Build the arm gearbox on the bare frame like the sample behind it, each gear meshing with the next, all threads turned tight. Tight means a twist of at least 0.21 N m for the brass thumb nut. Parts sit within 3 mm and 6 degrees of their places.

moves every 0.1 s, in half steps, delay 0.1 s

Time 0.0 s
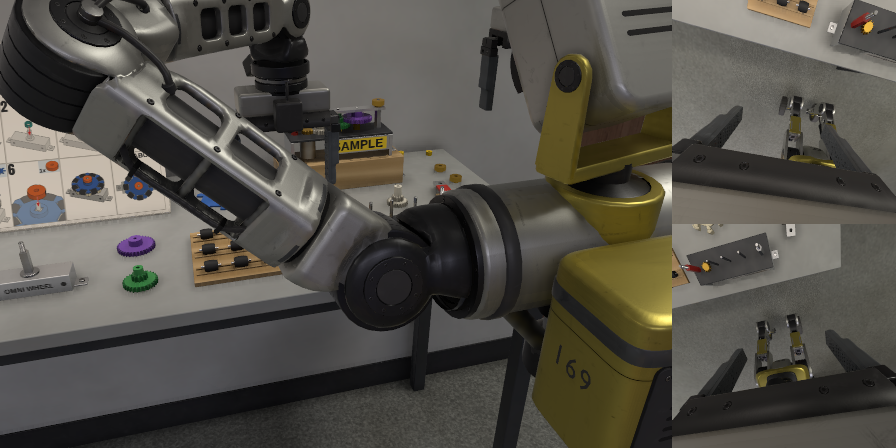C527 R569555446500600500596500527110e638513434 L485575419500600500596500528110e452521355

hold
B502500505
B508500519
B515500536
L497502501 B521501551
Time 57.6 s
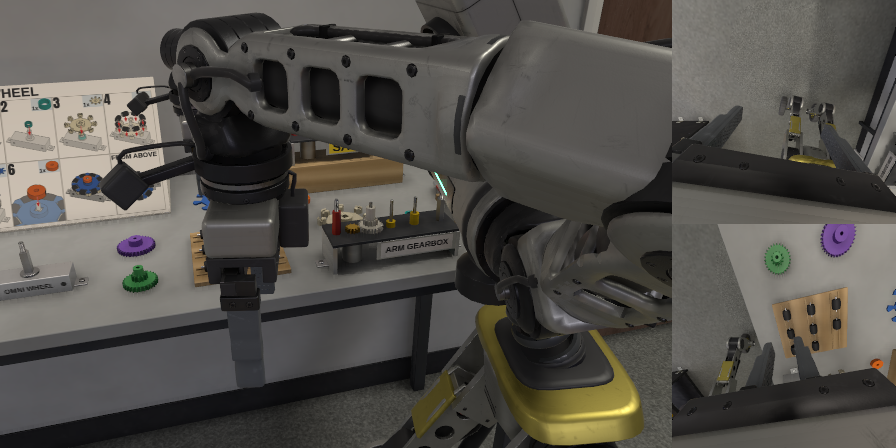C527 R447594460500600500473500596028e493555513 L485575343500600500496500600110e540521296

hold
hold
R478502496500520500507
R454510492500540500500
R438534488500554500500
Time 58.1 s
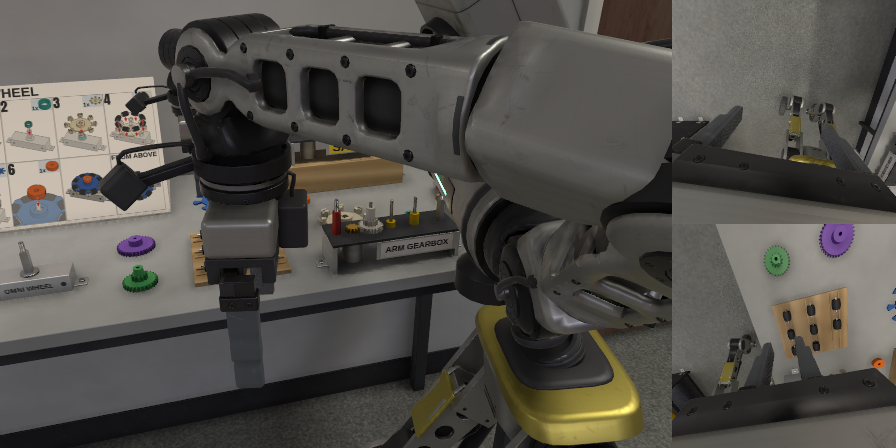C527 R444594459500600500483500599035e491555510 L485575343500600500496500600110e540521296

R430558488500562500500
R429572489500564500500
R429576489500562500500
R434578489499558502500
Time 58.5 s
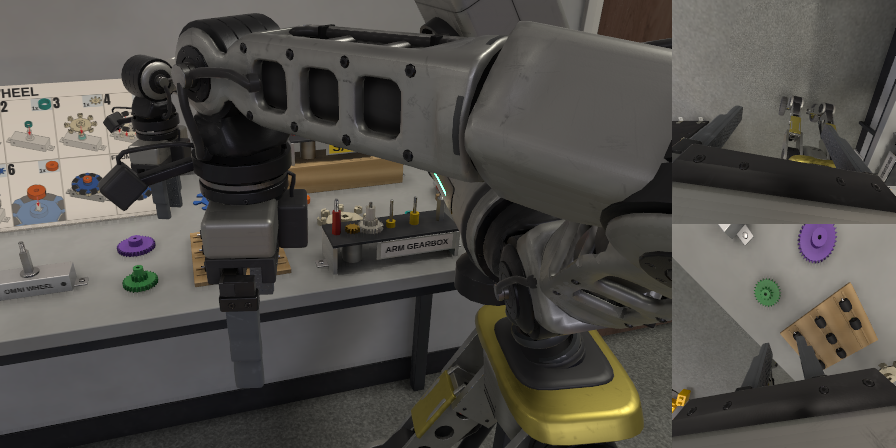C527 R429607457501600500528500596035e483560501 L485575343500600500496500600110e540521296

R440578489501554503500
R451566493501542503500
R466550494499530502500
R482528498499516502500
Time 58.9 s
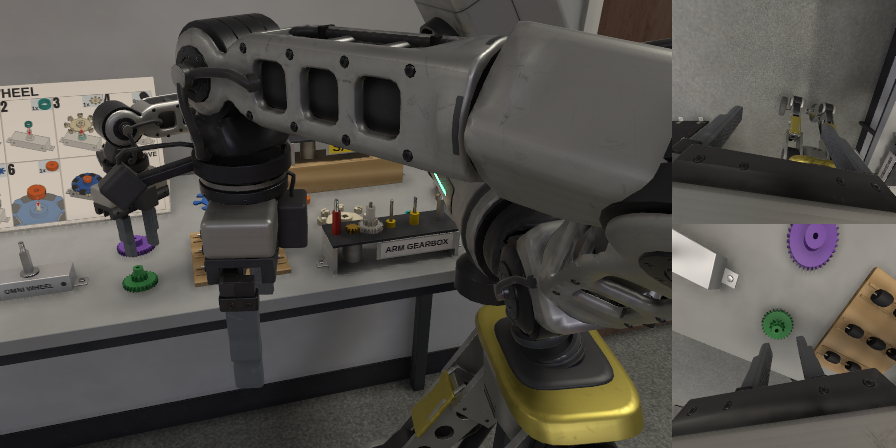C527 R417622455501600500560500580035e478567492 L485575343500600500496500600110e540521296

hold
hold
hold
hold
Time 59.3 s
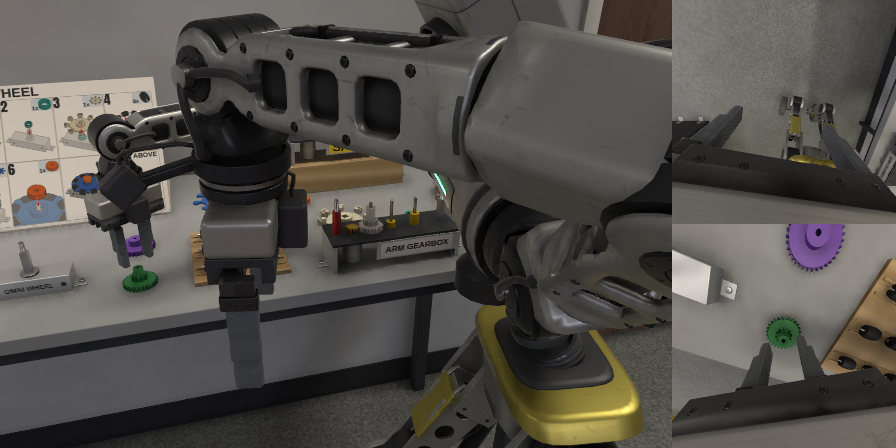C527 R416624455500600500564500577035e478567491 L485575343500600500496500600110e540521296

hold
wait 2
R500514500500502500500
R498528499
R498530499
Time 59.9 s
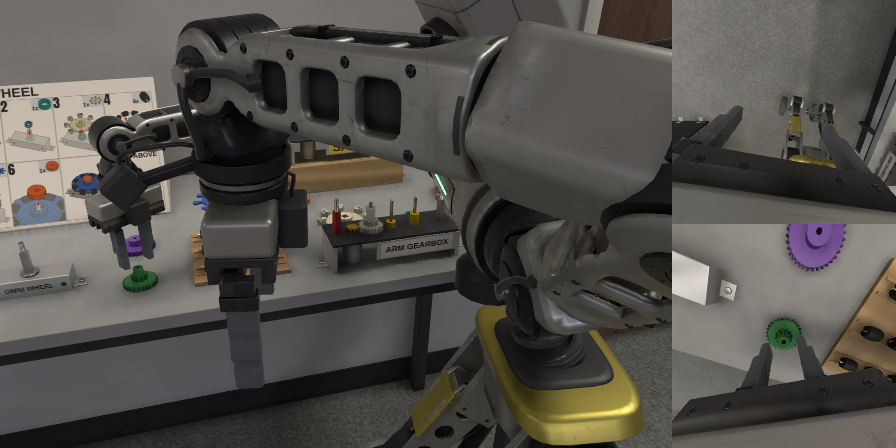C527 R416627455500600500564500577035e478569491 L485575343500600500496500600110e540521296

R500522500
R500512500
hold
hold
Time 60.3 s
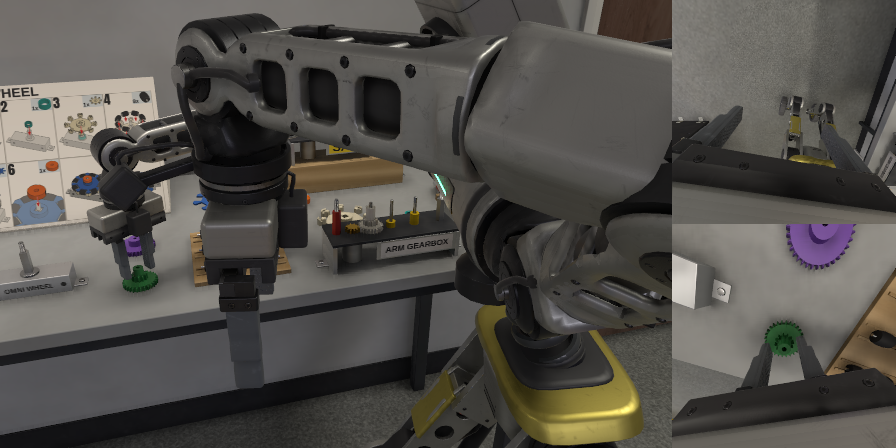C527 R416630455500600500564500577035e478570491 L485575343500600500496500600110e540521296

R500500500500500500465
hold
hold
hold
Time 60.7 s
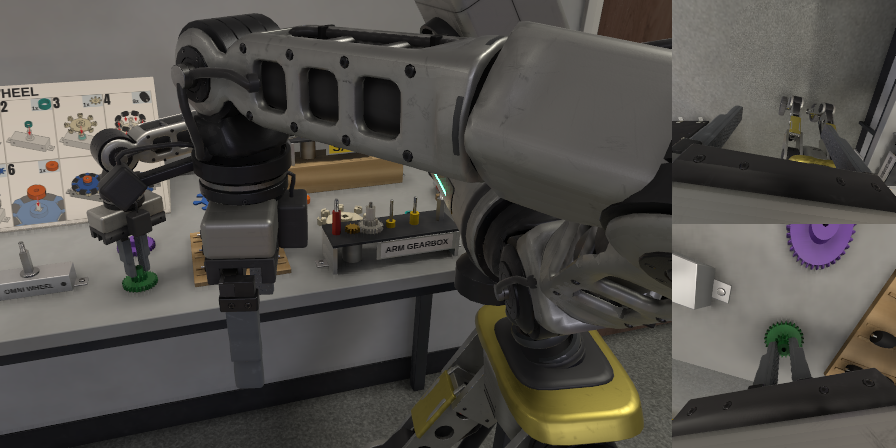C527 R416630455500600500564500577015e478570491 L485575343500600500496500600110e540521296

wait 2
R516472502500510500500
R533446501500522500500
R555428501500536500500
R574428501501548498500e532458554
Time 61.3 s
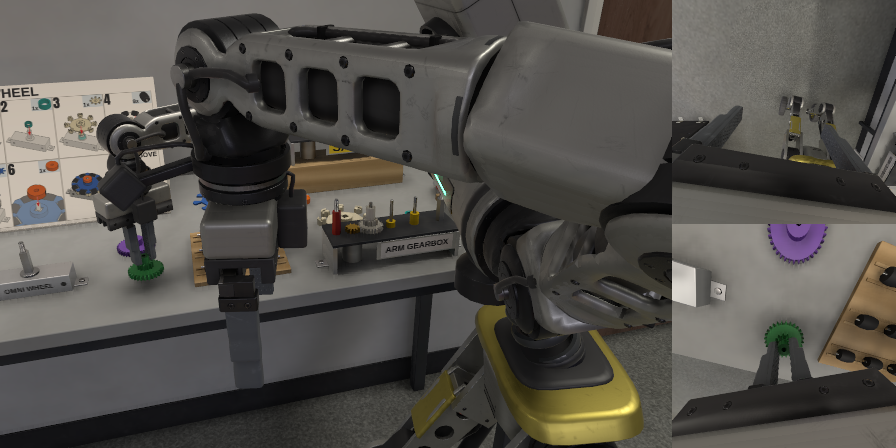C527 R423620455499600500576500565015e481566498 L485575343500600500496500600110e540521296

R586432503499558497500
R594440504499562497500
R597442503501564498500
R597442503501564498500
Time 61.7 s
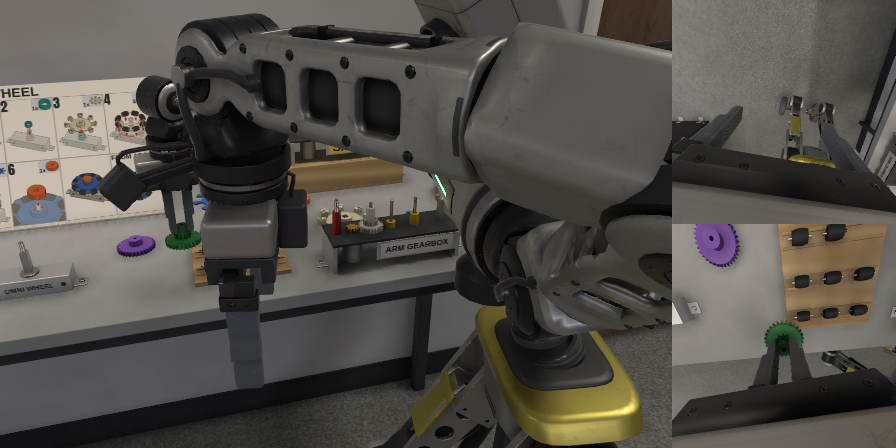C527 R442607456499600500597500526015e489558510 L485575343500600500496500600110e540521296

R597442503499564497500
R594444504498562499500
R580454503501552498500
R559464502501540498500
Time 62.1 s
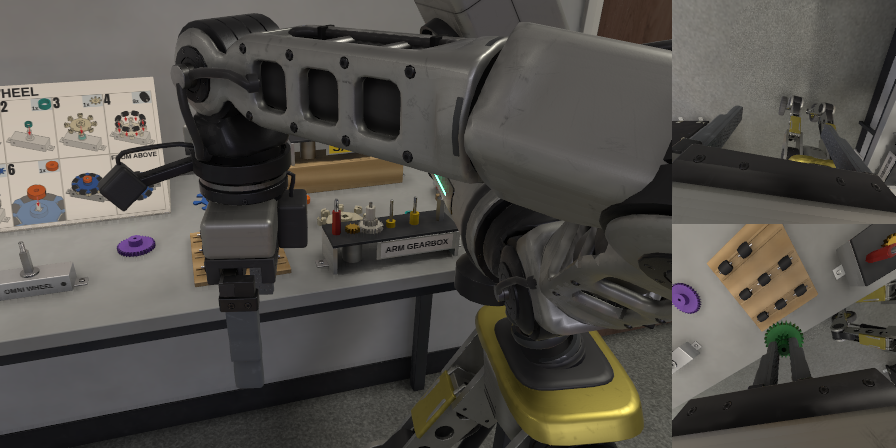C527 R462595456499600500598501482015e498554517 L485575343500600500496500600110e540521296

R532480501499524497500
R511494500
hold
hold
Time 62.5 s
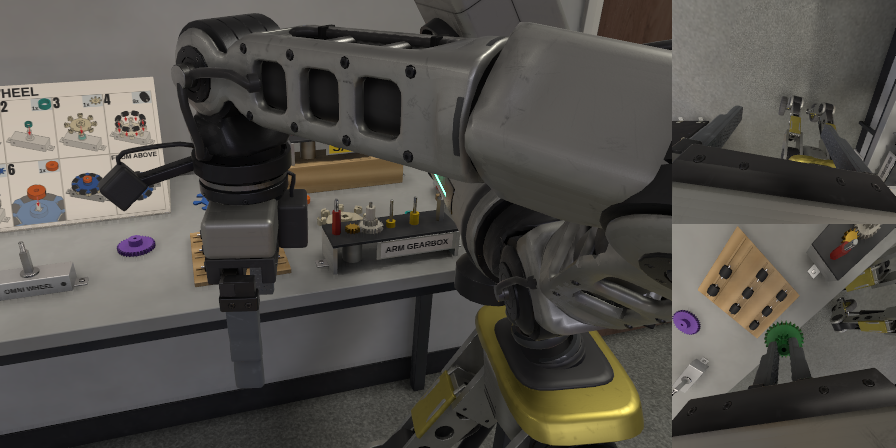C527 R466593456500600500596500471015e499553519 L485575343500600500496500600110e540521296

hold
B499500499
B491500490
B478501475
R506498502 L504498501 B463501459
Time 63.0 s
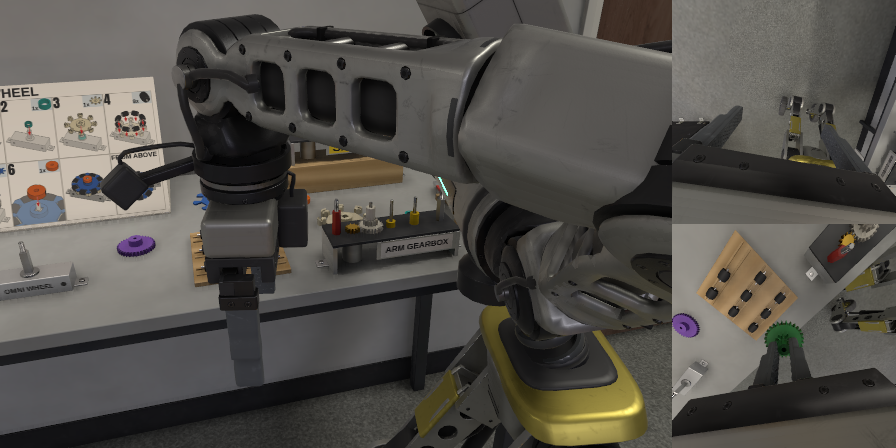C527 R471593460501600500595499468015e507553520 L486575345501600500500500600110e540521297

Re504492501 B451502446
R503498503 L501498503 B445503439
B444503437
B448503441
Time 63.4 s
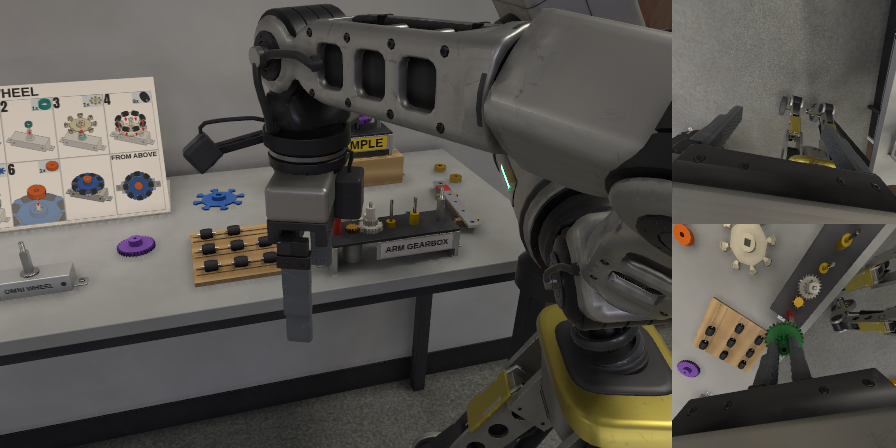C527 R506592474500600499588500452015e551552528 L500575359500600500517500598110e543521302

B456502450
B469502465
L498502499 B484501482
R494502498 L496502499
